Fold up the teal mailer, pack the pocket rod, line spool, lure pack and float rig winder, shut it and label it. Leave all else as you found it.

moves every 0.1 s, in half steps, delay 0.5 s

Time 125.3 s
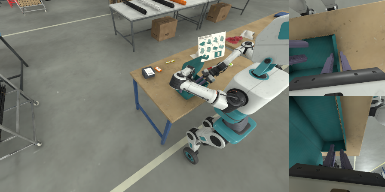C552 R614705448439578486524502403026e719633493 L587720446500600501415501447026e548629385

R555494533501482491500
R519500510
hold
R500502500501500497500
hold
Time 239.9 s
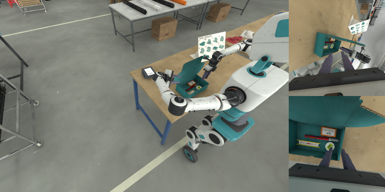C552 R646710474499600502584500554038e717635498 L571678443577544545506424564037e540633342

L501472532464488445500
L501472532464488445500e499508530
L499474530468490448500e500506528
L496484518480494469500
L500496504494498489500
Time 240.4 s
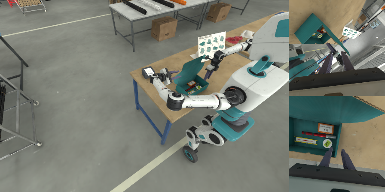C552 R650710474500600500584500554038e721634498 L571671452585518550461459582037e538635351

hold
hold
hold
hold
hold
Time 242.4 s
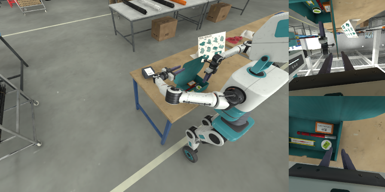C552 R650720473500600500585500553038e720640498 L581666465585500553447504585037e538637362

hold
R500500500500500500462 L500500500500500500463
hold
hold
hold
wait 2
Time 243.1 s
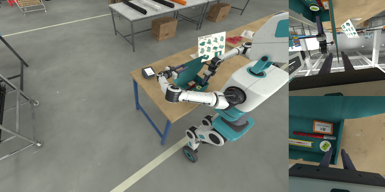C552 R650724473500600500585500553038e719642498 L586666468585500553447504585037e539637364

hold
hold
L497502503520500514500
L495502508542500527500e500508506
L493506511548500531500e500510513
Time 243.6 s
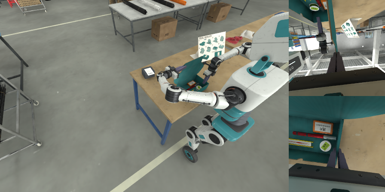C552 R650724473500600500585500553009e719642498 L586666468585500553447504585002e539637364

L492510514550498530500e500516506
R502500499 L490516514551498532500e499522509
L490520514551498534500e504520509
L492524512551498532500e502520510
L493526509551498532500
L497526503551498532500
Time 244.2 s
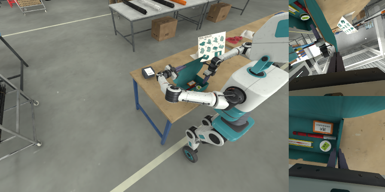C552 R650724473500600500585500552009e719642498 L585667470585500552451465580002e539639366

L499526498551498532500
L502526495551498532500
L502526495548498531500
L501526497548498531500
L499526498548498531500e502514493
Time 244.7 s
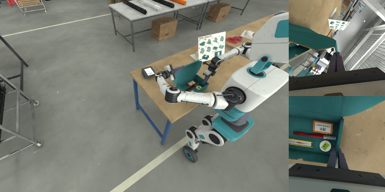C552 R650724473499600500585501552009e720642498 L584671472585500552468420551002e539645368

L498526501548498531500
L499526503550498530500
L497526503550498530500
L496524506548498531500
L495524508548496531500
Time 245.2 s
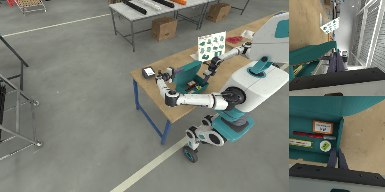C552 R650724473499600500585501552009e720642498 L585677471585500552496400507002e539651366

L495522508545498528500
L496516506528498517500
hold
hold
L498506501500498500500
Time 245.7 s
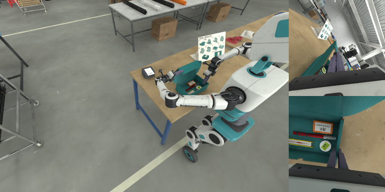C552 R650724473499600500585501552009e720642498 L584682472585500552524411461002e540657367

hold
hold
hold
hold
hold
L500504500495498498500
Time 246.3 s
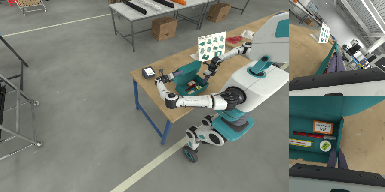C552 R650724473499600500585501552009e720642498 L584683472585500552531419449002e541658368

L505494492477498485500e495484487
L510486481459498475500
L513480478450498470500
L512478476449498468500
L513478478449498468500
L512478481449498468500
L509478484449498468500
L506478487450498470500e496470484
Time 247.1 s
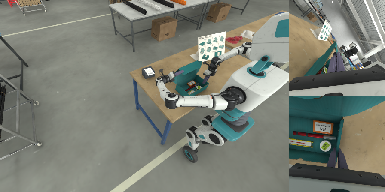C552 R650724473499600500585501553009e720642498 L586680469585500552517406472002e540654364

L505480490450500470500
L505482492455500470500
L504488494472500483500
hold
hold
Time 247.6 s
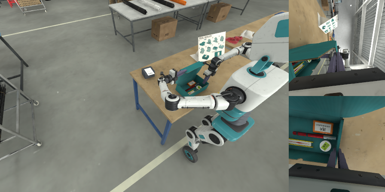C552 R650724473500600500585500553009e719642498 L589674464585500553488403519002e538648358

R500500500500500500530 L500500500500500500536
hold
hold
hold
hold
hold
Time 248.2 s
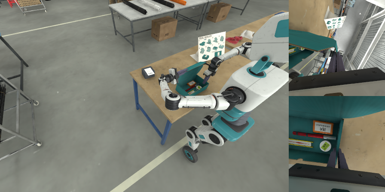C552 R650724473500600500585500553009e719642498 L590671462585500553475412540002e538645356

R500492500 L494500496
R500458500 L462500478
R503420501498504501500 L431498458501500502500
R518408504493522505500e545456494 L433492457509502512500
R536412504488540509500 L455486470519504527500
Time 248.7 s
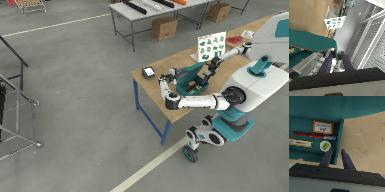C552 R650724473500600500585500553039e719642498 L590671462585500553475412540038e538645356

R540414510483550513500 L479476484526508541500
R532414516482556513500 L493470494532510552500
R509414524478560510500 L499470498536512555500e502466493
R487414535475560507500 L497470499538514554500e503466490
R471414541473558508500 L497470499536516555500
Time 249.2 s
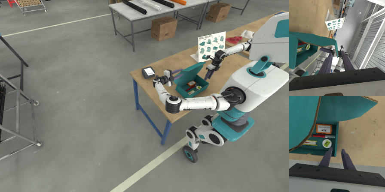C552 R654704474495600496592506539039e729633497 L576670454585505552485407534038e538643350

R466416545473556508500 L496472500535520553500
R467428549473556508500 L492482501533524554500
R471448554472556506500e499488498 L484498504532526552500
R479482563470556505500 L478514504532530550500
R486514571467554504500 L474528504530534551500
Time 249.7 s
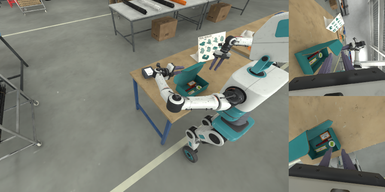C552 R655680481478596482597518481039e743629493 L575661453581532549536407500038e539635348

R495540577465552503500 L474538505527536550500
R498550574467550502500 L478540504525538548500
R501536547479530501500 L481542501524542547500e502488527
R499512515494510500500 L480542499521546545500e504486526
L478542500521546545500
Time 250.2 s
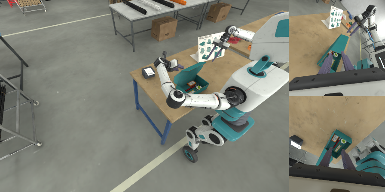C552 R648670498461587471572509431039e743629493 L570662454571557542570441460038e539631353

L481538501518544542500
L487522500510526526500
L496508501503508507500
hold
L500500500
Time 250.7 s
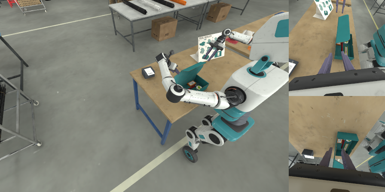C552 R648677508453582467553496415039e743634493 L564674454556577531562486423038e539629360

hold
hold
R485524493500498500500 L514524508
R470546483498496501500 L527546515
R470552482 L528550517497502499500
R475540486e487506505 L525540514
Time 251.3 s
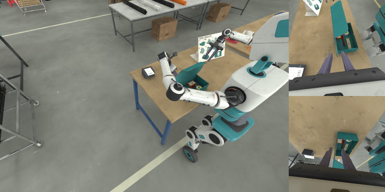C552 R648677508453582467553496415039e743634493 L562677454550582528553496415038e539628362

R488522490500500500500 L515522507
R496506495 L504508500
hold
hold
hold
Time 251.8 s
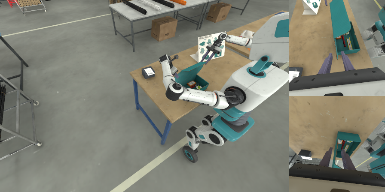C552 R642687505454582465555495416039e740636495 L568686458551582526552495415038e539631365

R500500500500500500461 L500500500500500500462
hold
hold
hold
hold
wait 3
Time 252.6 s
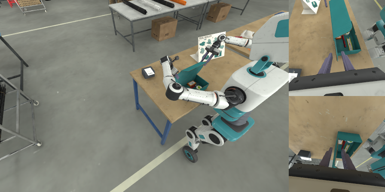C552 R641688504454582465555496416039e740636495 L569688458551582527552495415038e539632365

L500500500500500500500
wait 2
R503500490501524497500 L506498493500476500500
R508498482501550497500 L513498484499450503500
R510498475503558497500 L519498482499442503500
R505500479501556497500 L518498487498442501500e504484447
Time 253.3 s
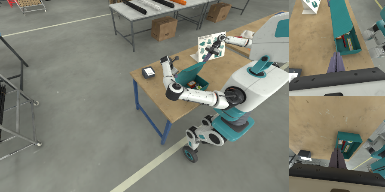C552 R641688504454582465555496416002e740636495 L569688458551582527553495415002e539632365

R501500480500556496500 L518498491496444501500e505480462
R500500478500558496500 L520500490496444501500e505480473
R498500477500556496500 L521500492496444501500
R496500478500556496500 L521500494496444501500
R493500481500556496500 L521500499496444501500
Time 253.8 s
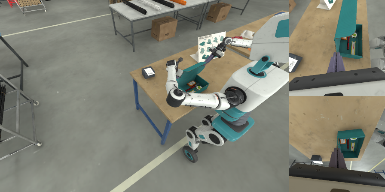C552 R643688500445582487517496402002e753635489 L572687455534583544582496443002e539630350

R491500482500556496500 L522500500496444501500
R487500483500558496500e421464528 L522500502496444501500
R485500484501558497500e407462526 L521500505498442501500
R485500484501556497500e394464520 L520500507498442501500
R484500487501556497500 L521500509496444501500
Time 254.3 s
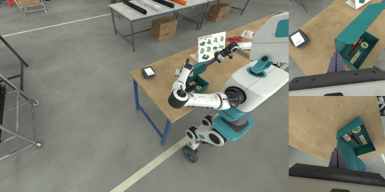C552 R642687494448583519462497407002e752630489 L578687453505584555600498495002e540624349

R483500489501556497500 L519502510498444501500
R483500489501552497500 L517502511498448501500e550470592
R489500493501532497500 L511502507498468501500
hold
hold
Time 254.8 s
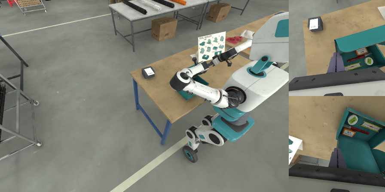C552 R638687489468584543419499441002e725621495 L584687454474584547588500548002e546612374

R499500498500500500500
hold
R500500500500498500500 L499500498499502498500
R506500504500480500500 L492502495499520498500
R514500508498460501500 L486502492499538498500
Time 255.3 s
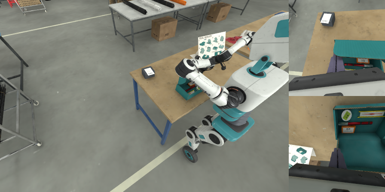C552 R636687488481584550407501463002e711619495 L586687456462584539573501568002e553608387

R516500509498452501500e596516500 L484502491501546497500
R515500511500454500500e592516493 L484502491501548497500
R513502512500454500500e589522488 L483502494501548497500
R514502514498454501500e587526482 L483502494499546498500
R512502515498452501500 L482502496499546498500
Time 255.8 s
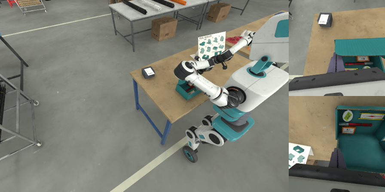C552 R637687488472584546414500449002e720621496 L585687455470584544583500556002e548611379

R511502513500456500500 L484502497499544498500
R507502508500474500500 L490502497500528500500
hold
R501502502 L500502500
hold
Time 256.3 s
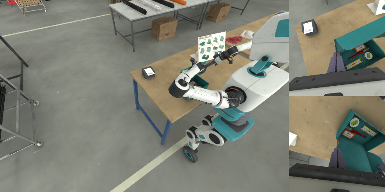C552 R641687492453584527447497415002e746627492 L580687453495584554599498513002e541620355

hold
hold
hold
L499504503
hold
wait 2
